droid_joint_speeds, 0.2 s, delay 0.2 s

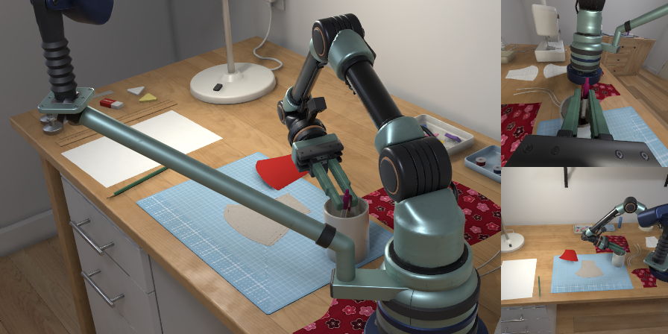R joints -29 61 78 114 0, 235 132 838, -83 -47 -29, -49 87 0, 14. Camera -932 16 1578, 85 20 -49, 18 -98 -8

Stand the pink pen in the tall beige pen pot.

[0.00, 0.00, 0.00, 0.00, 0.00, 0.65]
